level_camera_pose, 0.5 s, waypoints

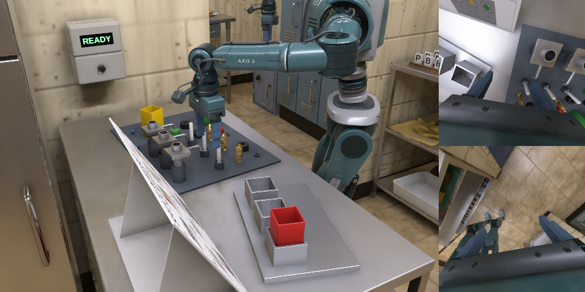R 207 387 1809, 0 100 0, 24 0 97, 110. L -40 443 933, 1 100 0, -48 0 88, 78. Base. Camera 1475, -1 45 89, 100 2 0
R552597702500600500524500597110 L490611483501600500452500588078 B500500500

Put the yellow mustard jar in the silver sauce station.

L466611525500600500432500574078
